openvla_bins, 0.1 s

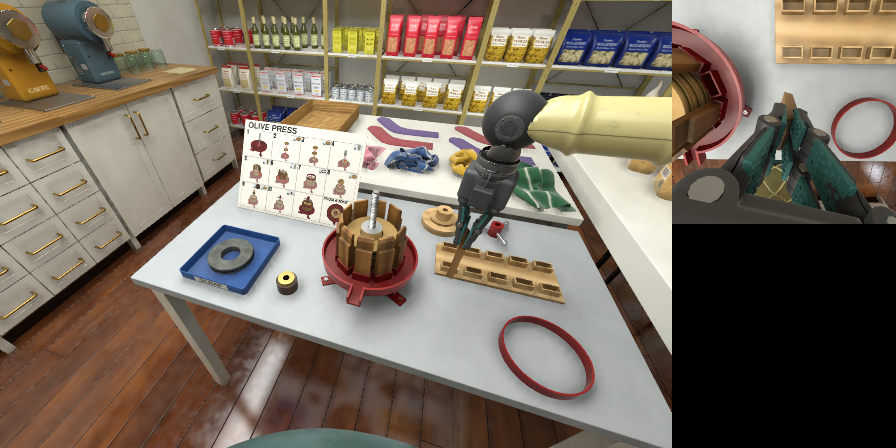R 269 20 569, -1 77 64, 82 37 -43, 8. Head 11 40. Camera 1353, 0 -77 -64

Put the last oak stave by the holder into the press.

118 119 133 129 110 114 0 128 128
